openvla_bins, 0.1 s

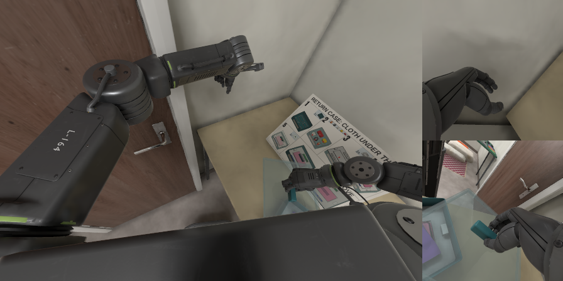R 281 168 517, 0 54 84, -99 -13 8, 13, tips 13 27 104, 20 53 105, 5 53 105, -9 36 47, -18 35 43. L 60 -210 591, 0 54 84, 22 82 -52, 28, tips 13 -19 104, 20 -59 105, 5 -60 105, -8 -34 55, -18 -33 50. Base. Camera 1513, 0 -54 -84

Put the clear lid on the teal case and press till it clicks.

134 133 122 129 121 116 1 128 128 128 128 128 128 128 128 128 128 128 128 128 128 128 128 128 128 128 128 128 89 128 128 128 128 128 128 128 128 128 128 128 128 128 128 128 128 128 128
